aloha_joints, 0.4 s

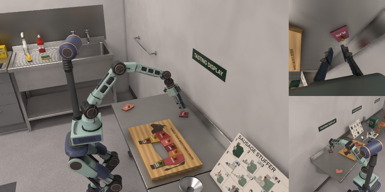R joints -18 37 -16 77 -17 45 55, 718 -18 91, 42 -33 -85, 62 78 0, 34. Torso joints 266. Base. Camera 155 -1556 1142, 15 85 -50, 98 -19 -2
[-0.311, 0.643, -0.287, 1.342, -0.304, 0.788, 0.959, 0.25, 0.266, 0.000, 0.000, 0.000]

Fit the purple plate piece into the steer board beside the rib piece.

[-0.289, 0.664, -0.231, 1.348, -0.297, 0.709, 0.860, 0.25, 0.266, 0.000, 0.000, 0.000]
